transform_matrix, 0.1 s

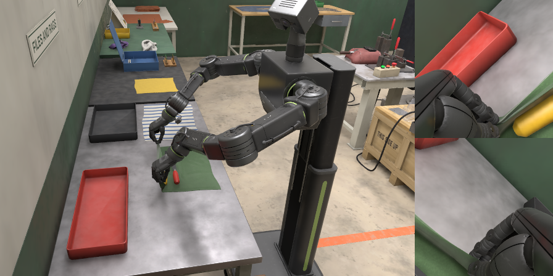R 546 -213 48, 1 -1 -100, 100 -2 1, 0, tips 13 31 105, 20 42 105, 6 42 105, -9 36 47, -18 35 43. L 549 80 48, 0 0 -100, -100 1 0, 0, tips 13 -31 105, 20 -41 105, 6 -42 105, -9 -36 47, -18 -35 43. Base. Camera 596 1143 822, -17 -85 -49, -98 19 3
right matrix: 0.021 1.000 0.005 0.546 1.000 -0.021 -0.008 -0.213 -0.008 0.006 -1.000 0.048; gripper: 0.000; thumb: 0.013 0.031 0.105; index: 0.020 0.042 0.105; middle: 0.006 0.042 0.105; ring: -0.009 0.036 0.047; little: -0.018 0.035 0.043
left matrix: -0.014 -1.000 -0.001 0.549 -1.000 0.014 -0.003 0.080 0.003 0.001 -1.000 0.048; gripper: 0.000; thumb: 0.013 -0.031 0.105; index: 0.020 -0.041 0.105; middle: 0.006 -0.042 0.105; ring: -0.009 -0.036 0.047; little: -0.018 -0.035 0.043
base: 0.000 0.000 0.000

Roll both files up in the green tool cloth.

right matrix: 0.020 1.000 0.001 0.508 1.000 -0.020 -0.007 -0.213 -0.007 0.001 -1.000 0.050; thumb: 0.014 0.047 0.100; index: 0.018 0.035 0.102; middle: 0.005 0.036 0.102; ring: -0.009 0.035 0.047; little: -0.018 0.034 0.043
left matrix: -0.015 -1.000 -0.006 0.511 -1.000 0.015 -0.001 0.081 0.002 0.006 -1.000 0.050; thumb: 0.014 -0.048 0.100; index: 0.018 -0.036 0.103; middle: 0.005 -0.036 0.102; ring: -0.009 -0.035 0.047; little: -0.018 -0.034 0.043
